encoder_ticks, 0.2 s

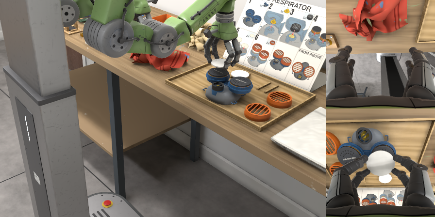R joints -3 -22 83 54 117 151 26, 476 -177 120, 1 0 -100, -8 100 0, 56, tips 19 -36 146, 18 36 146, -18 35 146, -18 -35 146. L joints -9 -57 96 79 106 164 -155, 357 154 146, 0 0 -100, 0 -100 0, 126, tips 18 74 147, 18 -74 147, -18 -74 147, -18 74 147. Torso joints 739. Base. Camera -506 -1108 716, 53 68 -51, 79 -61 0
2013,1792,2994,2660,3385,3762,2347,56,19,-36,146,18,36,146,-18,35,146,-18,-35,146,1945,1398,3144,2946,3251,3914,282,126,18,74,147,18,-74,147,-18,-74,147,-18,74,147,739,0,0,2048

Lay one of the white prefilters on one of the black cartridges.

2003,1778,2981,2677,3387,3760,2363,41,19,-27,145,18,23,145,-18,24,144,-18,-23,144,1945,1400,3143,2946,3252,3913,282,126,18,74,147,18,-74,147,-18,-74,147,-18,74,147,739,0,0,2048
